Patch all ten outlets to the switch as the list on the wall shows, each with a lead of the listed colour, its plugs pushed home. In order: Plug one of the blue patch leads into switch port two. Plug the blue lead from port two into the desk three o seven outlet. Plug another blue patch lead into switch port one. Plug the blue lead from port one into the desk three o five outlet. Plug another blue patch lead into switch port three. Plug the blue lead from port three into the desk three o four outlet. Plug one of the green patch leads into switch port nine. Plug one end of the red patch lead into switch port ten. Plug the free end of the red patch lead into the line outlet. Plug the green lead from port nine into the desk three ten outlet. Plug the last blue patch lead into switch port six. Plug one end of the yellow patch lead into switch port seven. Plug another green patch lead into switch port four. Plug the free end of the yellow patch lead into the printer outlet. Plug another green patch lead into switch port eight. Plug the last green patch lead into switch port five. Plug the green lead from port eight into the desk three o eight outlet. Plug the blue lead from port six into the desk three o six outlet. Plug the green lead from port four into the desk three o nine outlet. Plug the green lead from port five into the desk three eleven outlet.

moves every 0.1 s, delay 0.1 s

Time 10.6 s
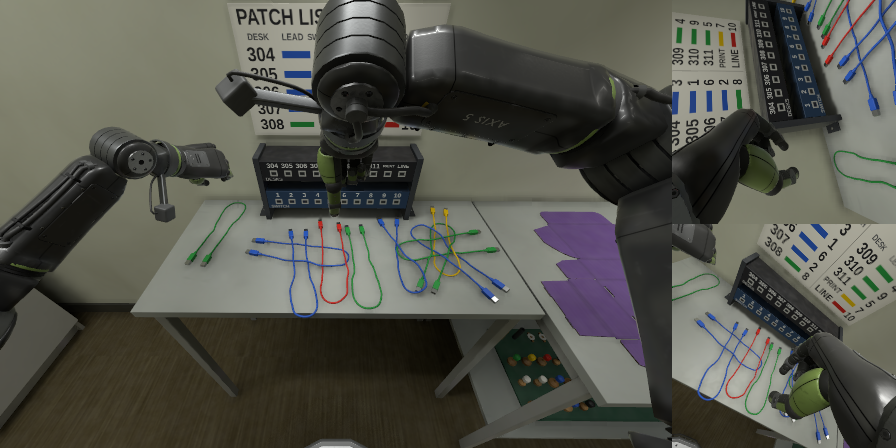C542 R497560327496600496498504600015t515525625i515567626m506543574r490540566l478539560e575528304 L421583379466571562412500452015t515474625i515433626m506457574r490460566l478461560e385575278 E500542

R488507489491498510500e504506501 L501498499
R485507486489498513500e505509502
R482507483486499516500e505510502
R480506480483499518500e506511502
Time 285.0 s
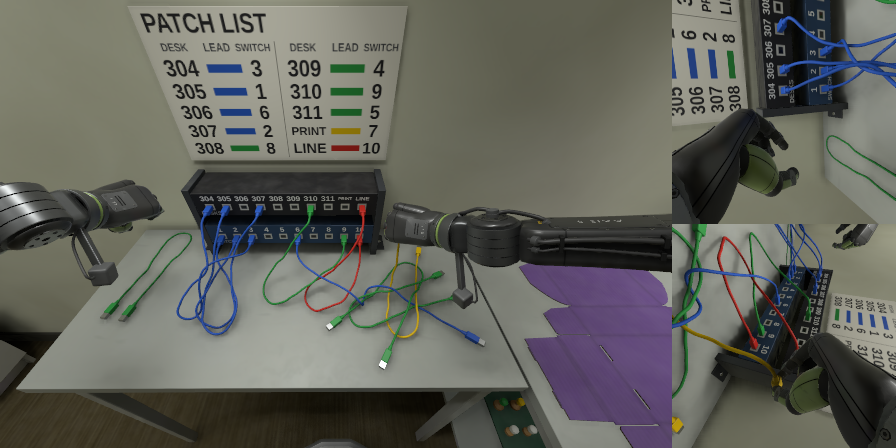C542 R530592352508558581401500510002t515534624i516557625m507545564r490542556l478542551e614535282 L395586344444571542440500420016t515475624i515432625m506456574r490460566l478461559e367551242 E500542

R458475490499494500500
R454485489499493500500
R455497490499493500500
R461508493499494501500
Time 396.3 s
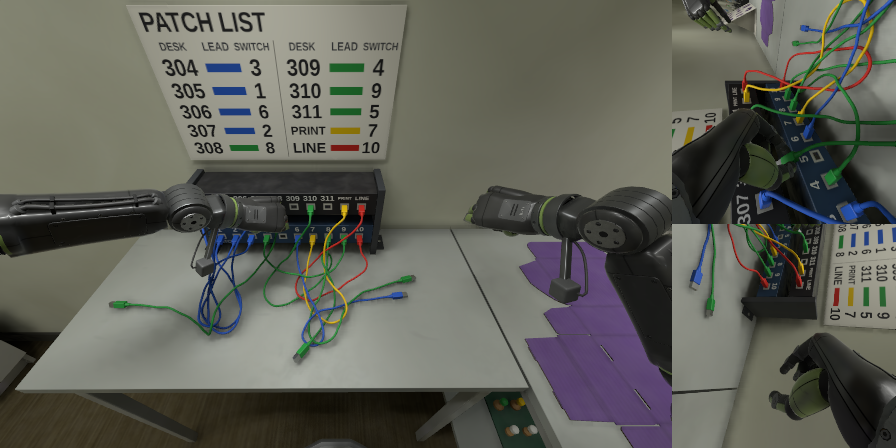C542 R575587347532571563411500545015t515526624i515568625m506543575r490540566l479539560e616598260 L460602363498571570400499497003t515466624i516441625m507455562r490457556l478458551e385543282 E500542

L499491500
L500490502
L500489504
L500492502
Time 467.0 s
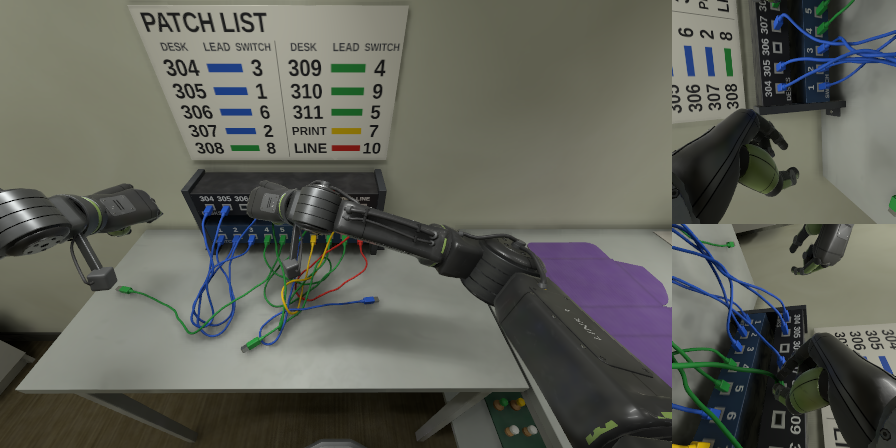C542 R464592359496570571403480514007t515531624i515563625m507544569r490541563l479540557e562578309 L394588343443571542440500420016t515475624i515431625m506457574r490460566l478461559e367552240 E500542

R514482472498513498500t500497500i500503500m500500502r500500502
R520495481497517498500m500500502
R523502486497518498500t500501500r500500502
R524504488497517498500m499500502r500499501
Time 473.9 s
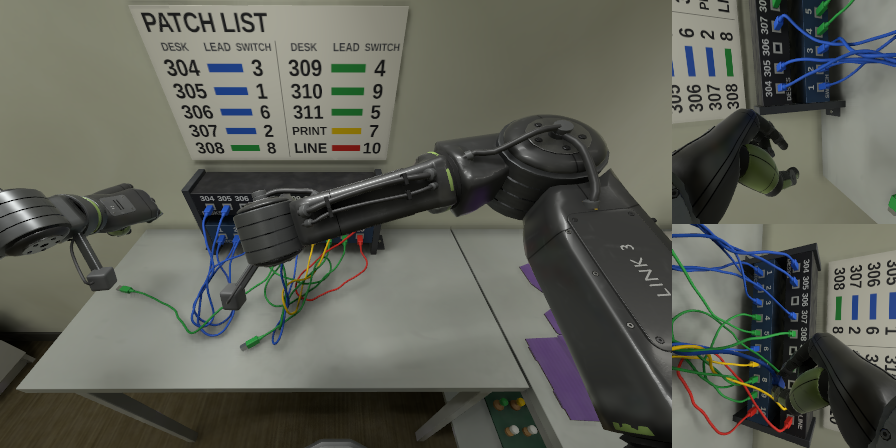C542 R478588339541576550423500564002t515533624i516556626m507545563r490542556l478542551e551536310 L394588343443571542440500420016t515475624i515431625m506457574r490460566l478461559e367552240 E500542

R469496506502482500500
R469496507502482500500
R469497507502482500500
R468496507502482500500t503518494r500501499e491513502
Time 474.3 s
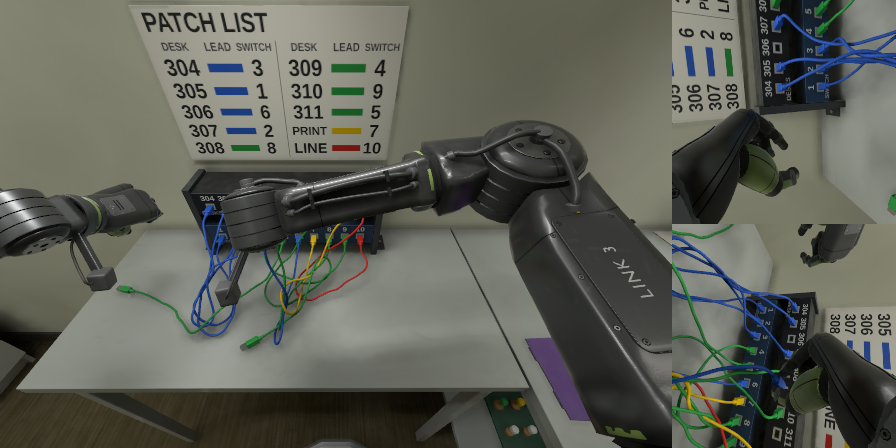C542 R463587342527574561408500540003t514533624i516556626m507545563r490542556l478542551e547538310 L394588343443571542440500420016t515475624i515431625m506457574r490460566l478461559e367552240 E500542

R469496507502482500500e491521503
R470497508501481500500e490518502
R472499511501482500500
R479505516502486500500t504519494
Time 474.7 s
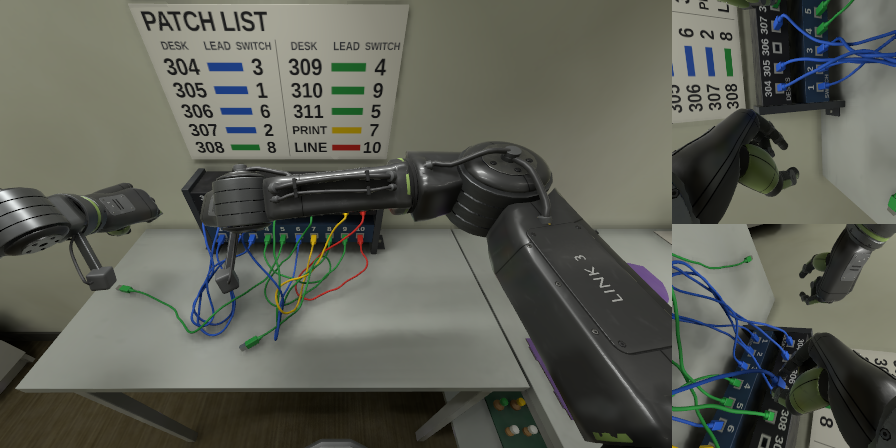C542 R449585346509573568401500513003t514533624i516556626m507545563r490543556l478542551e543544311 L394587343443571542440500420016t515475624i515431625m506457574r490460566l478461559e367552240 E500542

R488512521502490501500
R496515523501493501500e498523502
R500515520500495500500e499524501
R501508511 Le500500499
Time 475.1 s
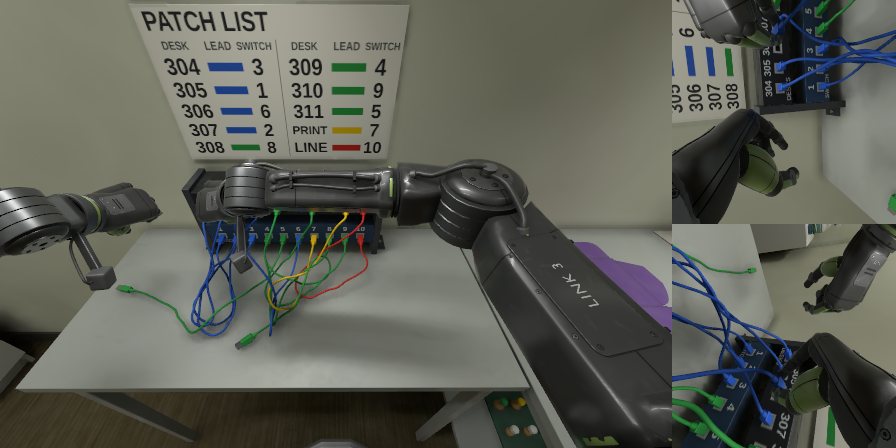C542 R443591356500572569400500499003t515533624i516556626m507545563r490543556l478542551e542552311 L394587343443571542440500420016t515475624i515431625m506457574r490460566l478461559e367553240 E500542

R501502502
hold
hold
hold
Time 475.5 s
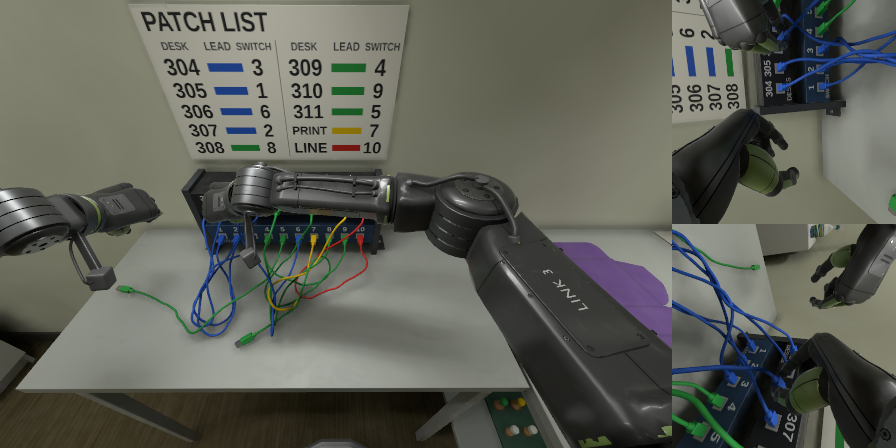C542 R443593358499572570400500498003t515533624i516556626m507545563r490543556l478542551e541553311 L394587343443571542440500420016t515475624i515431625m506457574r490460566l478461559e367552240 E500542

R500497503495503503500
R500497506491506505500t504518494i503483493
R500498506492505504500
R501498505495503503500t504517494i503484494
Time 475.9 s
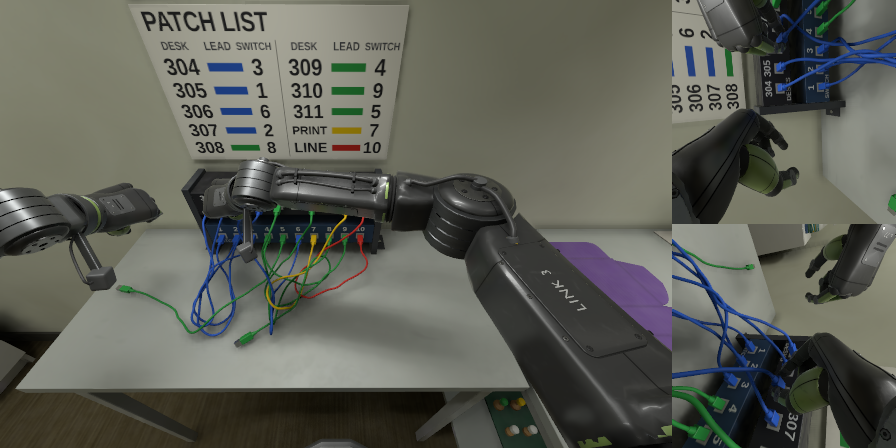C542 R443593360499577563400496503003t515533624i516556626m507545563r490543556l478542551e540554311 L394587343443571542440500420016t515475624i515431625m506457574r490460566l478461559e367552240 E500542

R501498504i503485494
R501498504t504516494
R501498504
R501499503
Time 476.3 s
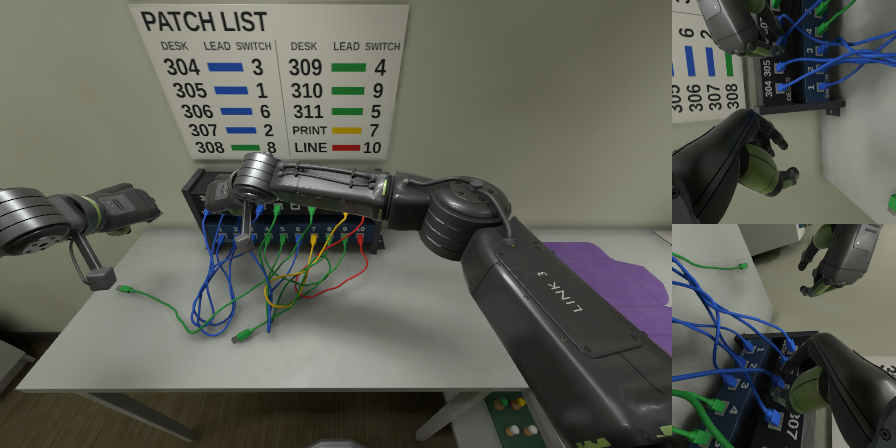C542 R442593362499579561400495505003t516533624i517556626m507545563r490543556l478542551e539554311 L394587343443571542440500420016t515475624i515431625m506457574r490460566l478461559e367552240 E500542

hold
hold
R502498504t502518494i501484493
R502498506t503519494i502483493
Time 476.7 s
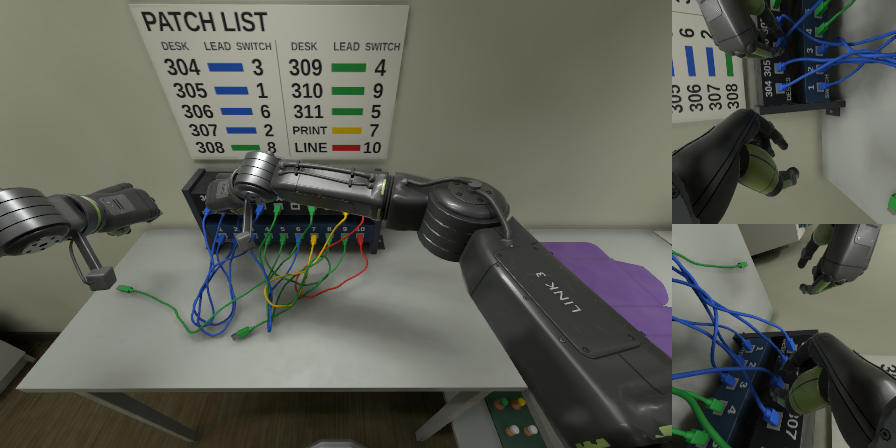C542 R442593363499579561400494505003t517533624i517556625m507545563r490543556l478542551e539554311 L394587343443571542440500420016t515475624i515431625m506457574r490460566l478461559e367552240 E500542

R502499506500501500500
R503499506t502519494
R503499505
hold
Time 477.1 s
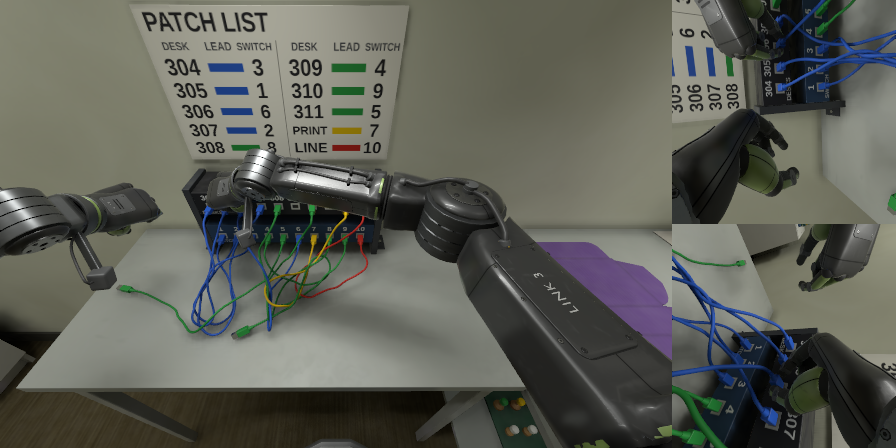C542 R442592364499580561400494505003t518533624i518556626m507545563r490543556l478542551e538554311 L394587343443571542440500420016t515475624i515431625m506457574r490460566l478461559e367552241 E500542

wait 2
R502499502t500510497i500491497
R502499500t500501500i500499500
R501499499t500498500i500502500
R502499499501500500500t500496500i500503500
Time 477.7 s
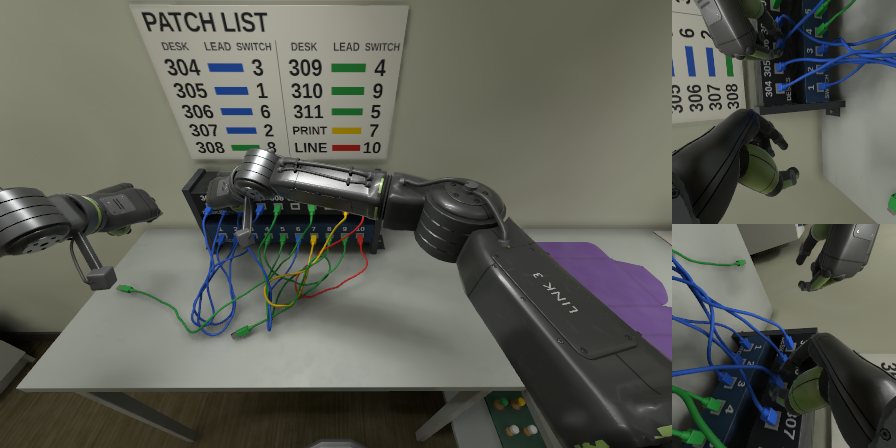C542 R442592364499579561400494506005t518531625i518557626m507545563r490543556l478542551e538554311 L394588343443571542440500420016t515475624i515431625m506457574r490460566l478461559e367552240 E500542

R502500494506498498500
R502501489512496496500i500502500
R502502486514495496500t499502500i499503500m500499504r500499502l500499501
R503502487513496497500t498502500i498503500m500498507r500498506l501498505
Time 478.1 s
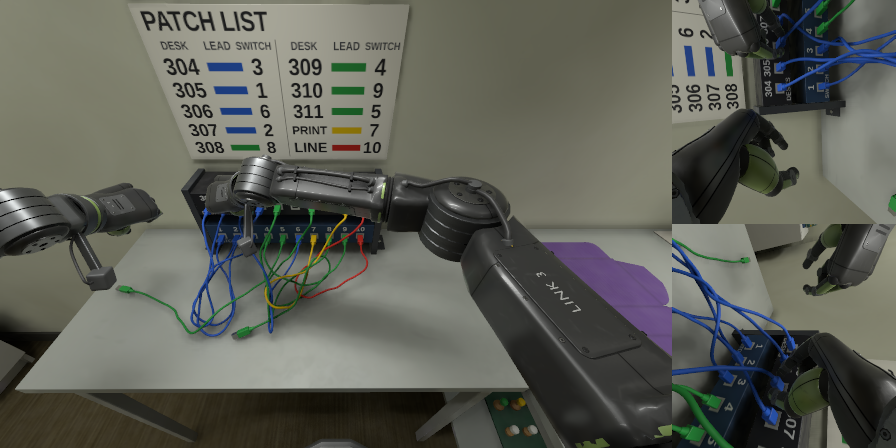C542 R442593361499572570400498501009t518528624i518560626m507545563r490543556l478542551e541554311 L394587343443571542440500420016t515475624i515431625m506457574r490460566l478461559e367552240 E500542

R503501492508498498500t498502500m500498508r500499505l500499503
R501500496t498501500m500500506r500498504l501498505
Rm500501504r500499505l500499504
Ri499500500m500500502
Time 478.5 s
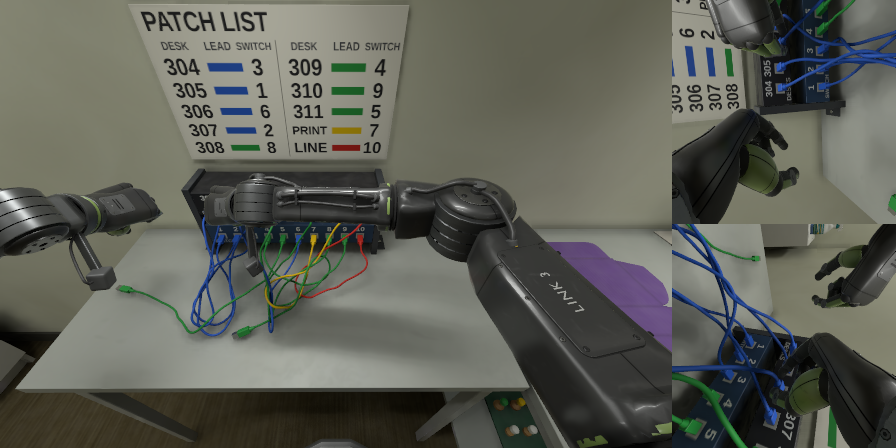C542 R443594359499564576400500498007t515531624i516563626m507543572r490540562l478539557e542555311 L394587343443571542440500420016t515475624i515431625m506457574r490460566l478461559e367552240 E500542

R501498499t500505500i500494500m500500502r500500504l500500503
Rt500505500l501500502
Rt500505500i501493500
Rt499500500i501493500
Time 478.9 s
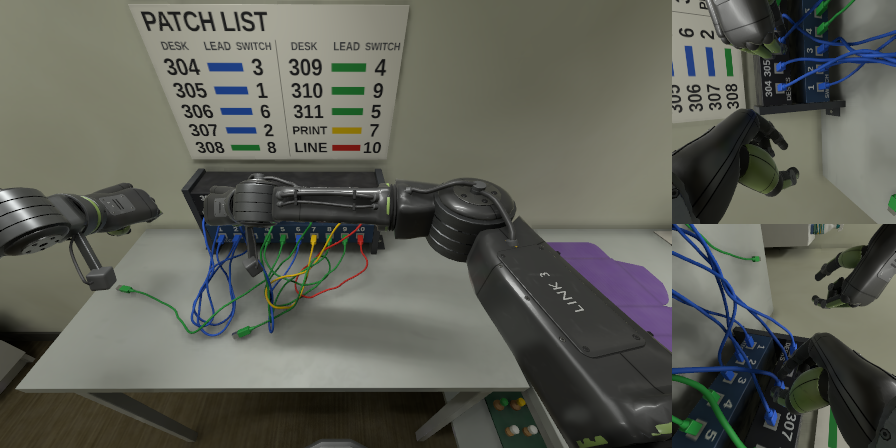C542 R443593359499565576400500498003t515533625i516558626m507543574r490540566l479539560e542555311 L394587343443571542440500420016t515475624i515431625m506457574r490460566l478461559e367552240 E500542

Rt500507498i501492497r500500499l500500499
Rt501515495i502485494m500500497r500500497l500500497
R502499500501500500500t501518494i502486493
R502499500t501513496i502489496m500500497r500500497
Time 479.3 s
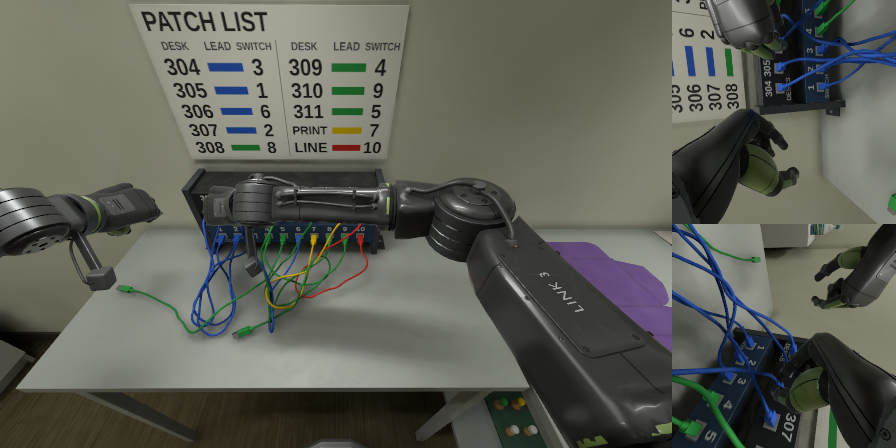C542 R443593359499564577400500498000t516536624i517553625m507544572r490540564l479539557e542555312 L394587343443571542440500420016t515475624i515431625m506457574r490460566l478461559e367552240 E500542

Rt501513496i502488496m500500497r500500497l501501498
Rt501514495i502487495m500500497l501501498
Rt501516494i503486494m500500497r500501497l501501498
Rt501518494i503485493m500500497l500500498
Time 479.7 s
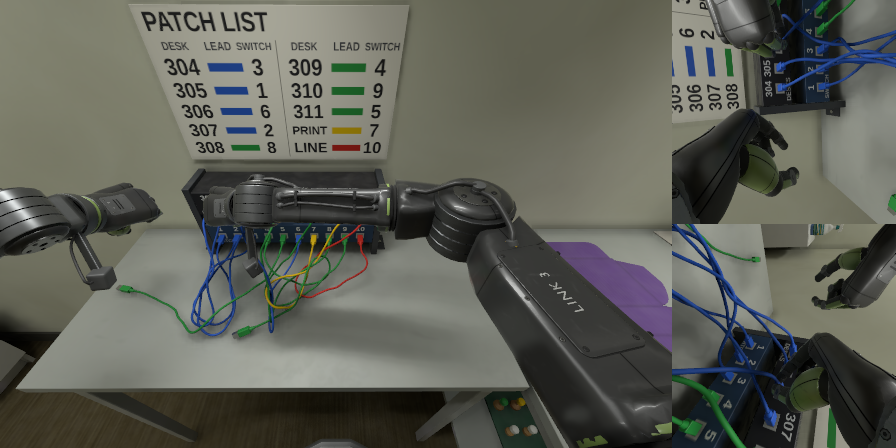C542 R443593359499564577400500498000t516536624i517553625m507544568r490540560l479540555e542555312 L394587343443571542440500420016t515475624i515431625m506457574r490460566l478461559e367552240 E500542

Ri503484493m500500497r500501498l500500498
Rt501519493i502482492r500501498l500501498
R501500504t501520492i501481491m500501498
R501500507499500500500t501521492i502480491r500501499
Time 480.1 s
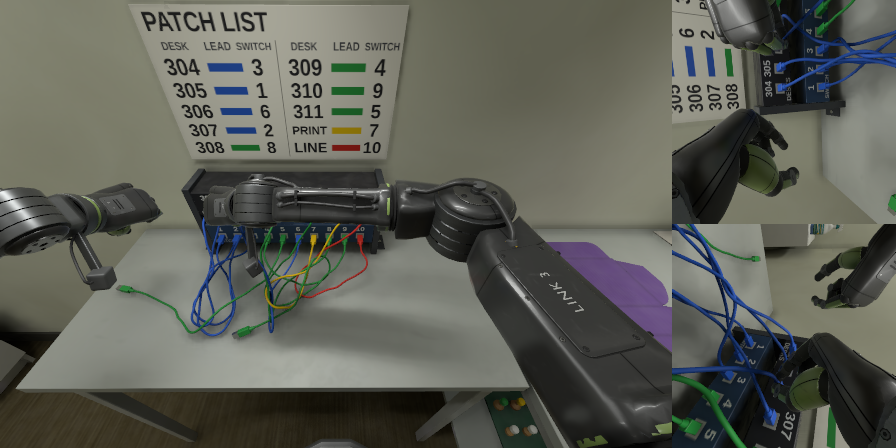C542 R443593359498564577400500498000t516537624i518553625m507544565r490541558l479541553e542555312 L394587343443571542440500420016t515475624i515431625m506457574r490460566l478461559e367552241 E500542

R503499510t502522491i503479490r500501499
R503499512t501523490i502478489l500500499
R504499513t502524490i505477489m500500499
R504499513t502525489i504476488r499501499
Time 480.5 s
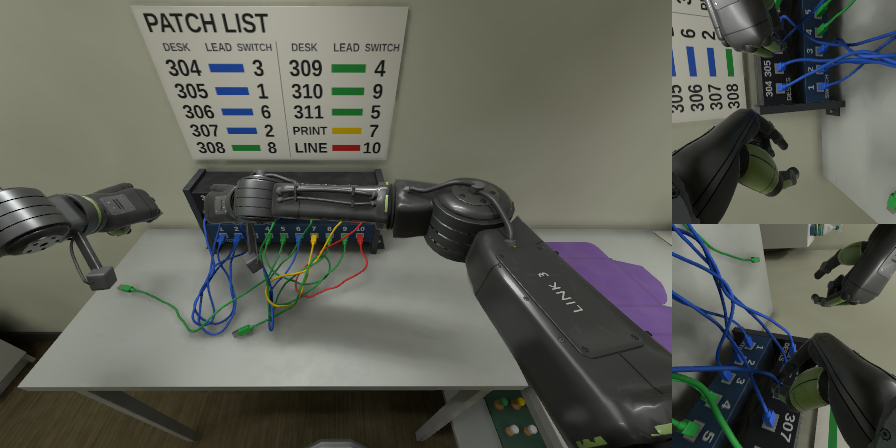C542 R442593361498565576400500498000t517537624i518552625m507545564r490542557l478541552e541555312 L394587344443571543440501420016t515475624i515431625m506457574r490460566l478461559e367552241 E500542

R504500513t502526488i504475487
R505499513
hold
hold
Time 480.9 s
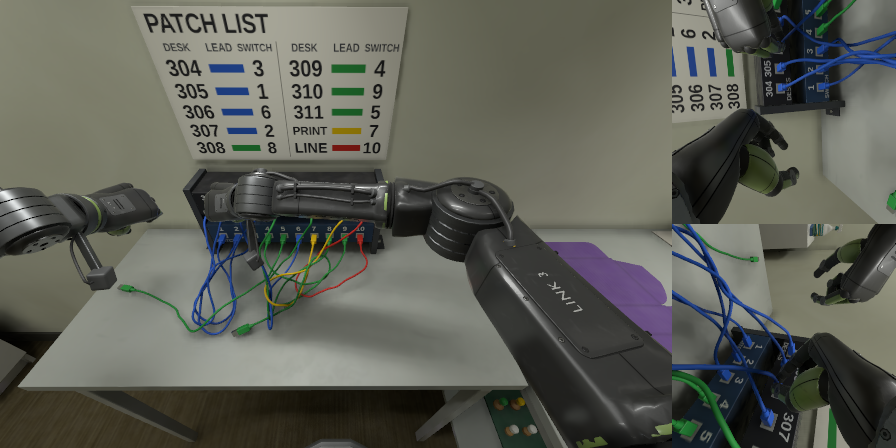C542 R442593362498565576400500497000t517537624i517551625m507545564r489543557l478541552e541555313 L394587344443571543440501420016t515475624i515431625m506457574r490460566l478461559e367552242 E500542

Rt501522491i504480490m500500499r500500499
Rt500517494i502485494m499500500
Rt499511497i501491497m500500501r500499501l500500501
Rt499507498i501495498m500499503r500499503l501499502
R505501512m500500502r500500502 Lt500498500i500503500
R504500506t499504499i500501500m500501503r500500502l501499502 Lt501496499
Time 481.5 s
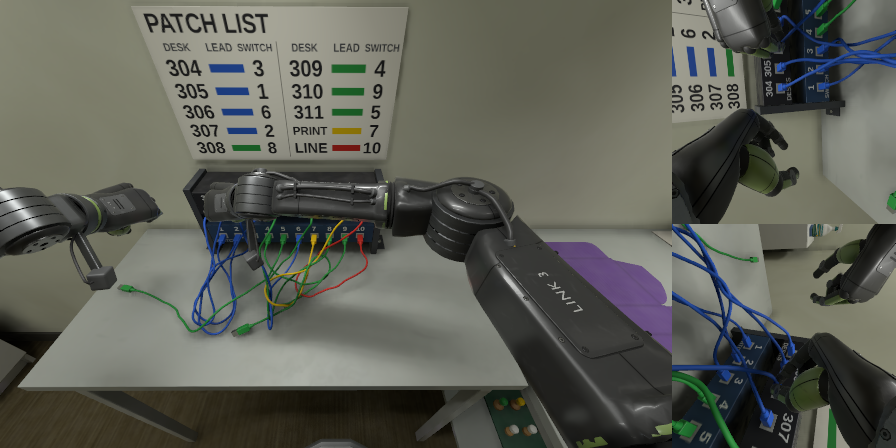C542 R442593362498565576400500497000t517535624i517551625m506544566r490542559l479540553e541555313 L394587344443571543440501420015t515474624i515432625m506457574r490460566l478461559e367552242 E500542

R502500501t498496500i498510501m500500506r500500502l501498503 Lt500498500
R501500500t498491500i498515500m500500505r500497504l500499505 L502500502500496500500t500495499i500505499
Rt498490500i498515500m500500504r500498504 L503499501500491500500t500502500i500499500
R501498499t498491500i499511500m500500502r500498504 L506500497502488499500t500495499i501506499m500500499r500500499l500500499
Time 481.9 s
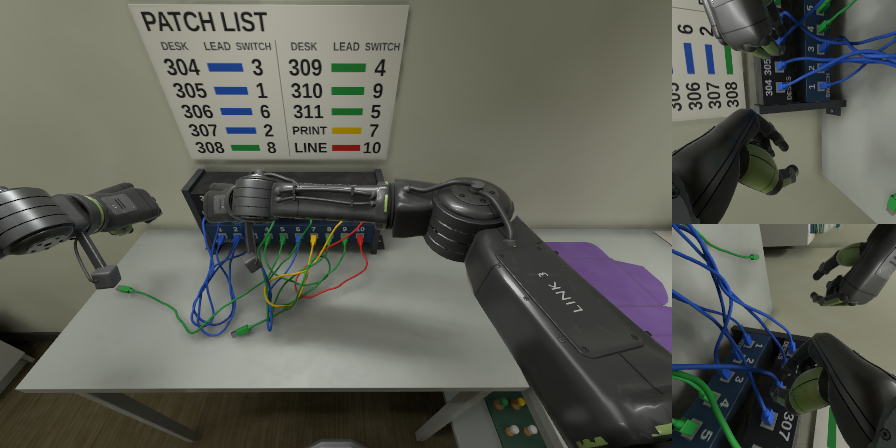C542 R443593361499565576400500498011t515529624i515564625m506544571r490540563l478539558e541555311 L394588343441571539446500416009t515470624i515436625m506457574r490460566l478461559e368550243 E500542

R501496494t500496500i500504500m500500502r500500502l500500502 L509502493504487498500t500503501i500498501m500500501r500500501l501500500
R505485481500502500500t500499500r500500502 L510503492504487497500t500495499i500506499m500500499r500500499l500500499
R512476471500503500500t500501500m500500502r500501501e510484501 L511502493504488497500t500502501i499497501m500500501r500500501l500500501
R528482478500504500500m500499501r500501501e524487502 L513503492505489498500
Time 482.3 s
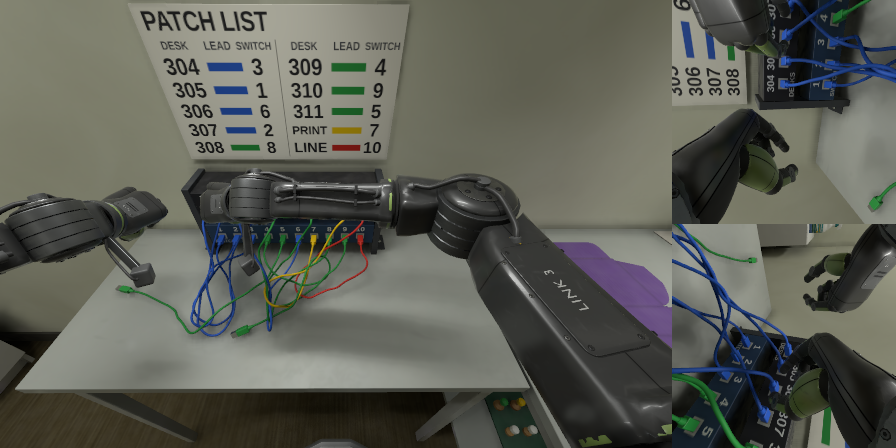C542 R445588354500565576400500500016t515525624i515568625m506544573r490540565l478539560e544551311 L398589341437571531463508407007t515469623i515438625m506457573r490460565l479461559e369548248 E500542

R544493490499505501500m500499501e538493502 L515506490505490498500t500503501
R551499497499505500500 L516507490504490498500i500499500
R552499498499505500500 L517506490504490498500
R551499497499505500500 L521510486506488497500
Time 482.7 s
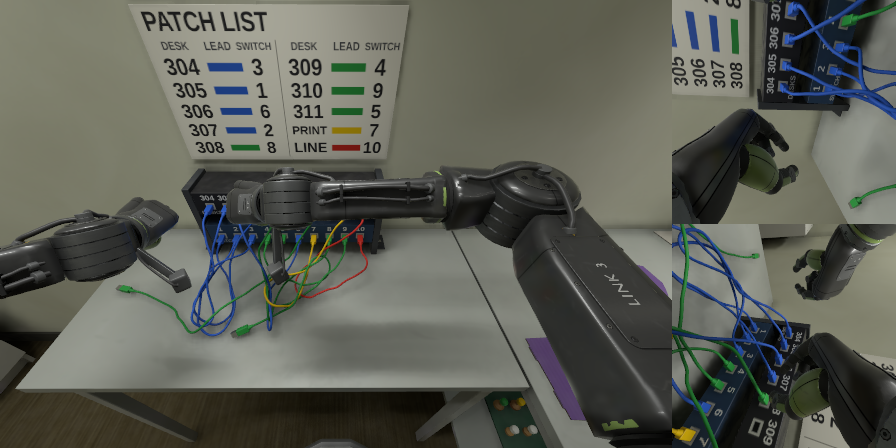C542 R468586351506566575400499508015t515526624i515568625m507543574r490540566l478539560e562550312 L405593336434571525481517403011t515472624i515435625m506457574r490460566l478461560e371547255 E500542

R550500497499505500500 L526513481508486496500
R550499497499505500500 L529514480509486496500e522498544
R548499497499505500500 L529514481509486496500e527502547
R540500498499504500500 L524512484507488497500e527505541
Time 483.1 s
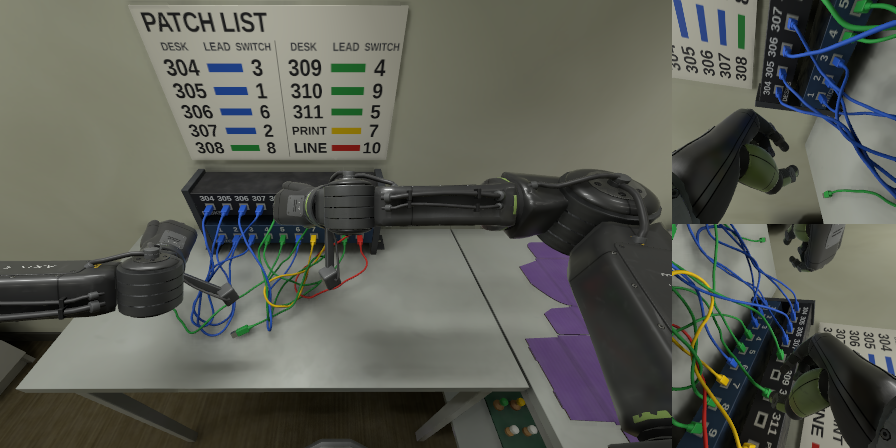C542 R489586350511567574401499516015t515526624i515568625m507543574r490540566l478539560e581550308 L418600328434572522502530405011t515472624i515435625m506457574r490460566l478461560e379546274 E500542

R531500498499503500500 L518510487506491498500
R526499498499503499500 L518510488504493497500e531491532
R527499497499503499500 L517512488504492498500e552461541
R535499497499503500500 L517511487506489499500e573449544
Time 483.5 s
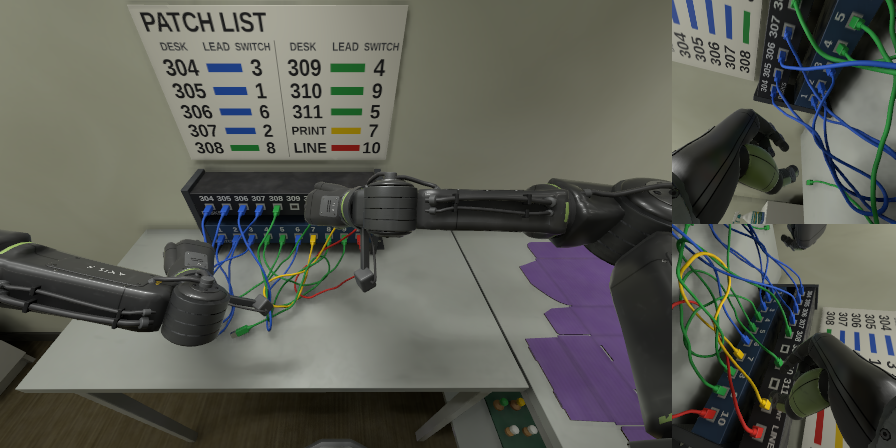C542 R500586350514567573402500519015t515526624i515568625m507543574r490540566l478539560e592550303 L425605324434572520512536408011t515472624i515435625m506457574r490460566l478461560e395541290 E500542

R542499498499504501500 L520511485507487499500e583463539
R546499498499505500500 L525513482508487498500e584482532
R547499497500505500500 L527515480509489497500e581498523
R548500496500505500500 L527517479509492497500e572508516
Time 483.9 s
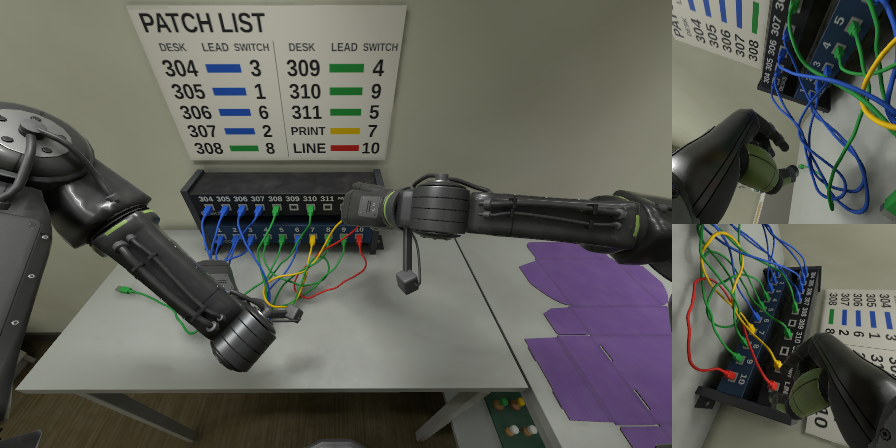C542 R519586349518568571403499526015t515526624i515568625m507543574r490540566l478539560e606551293 L435611317432571518528548417011t515472624i515435625m506457574r490460566l478461560e430531305 E500542

R548499496499505500500 L527518479509494496500e566515509
R548498497499505500500 L528519479510496495500e560519505
R548500498499505500500 L527520481509496495500e553523500
R548500498499504500500 L517523490507495496500e533526500
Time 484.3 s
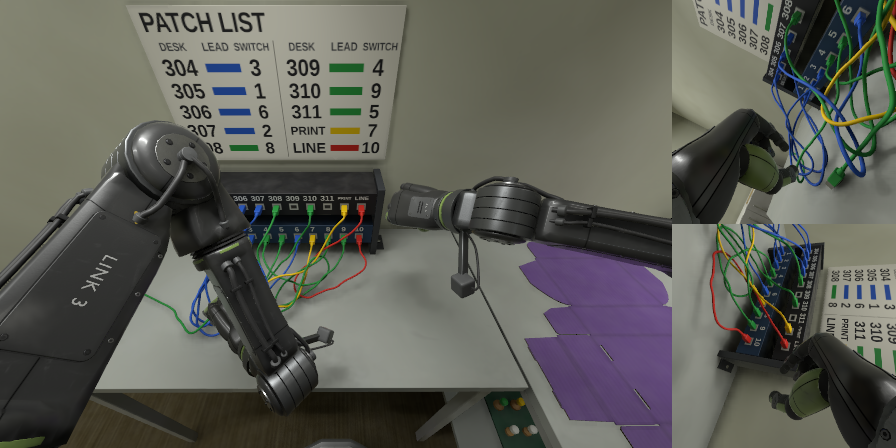C542 R541587349523569569406499533015t515526624i515568625m507543574r490540566l478539560e620552277 L448620309435572524536557427011t515472624i515435625m506457574r490460566l478461560e456540308 E500542

R548499497499504499500 L505527500505494497500
R547499497499505499500 L498520503503496498500
R547499498499505500500
R546499497499506500500 L499500499
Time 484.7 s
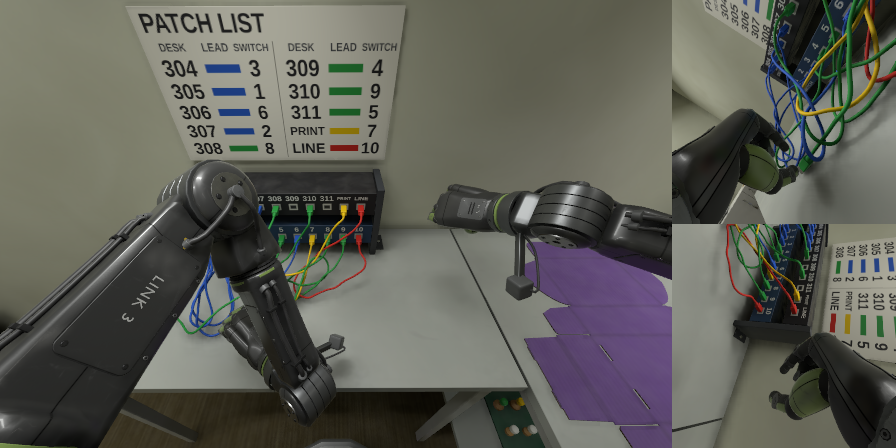C542 R563587348528570566408500539015t515526624i515568625m507543574r490540566l478539560e629553260 L449628309435572524542560432011t515472624i515435625m506457574r490460566l478461560e460548309 E500542

R542500497499507500500
R526500498
R509499499
hold
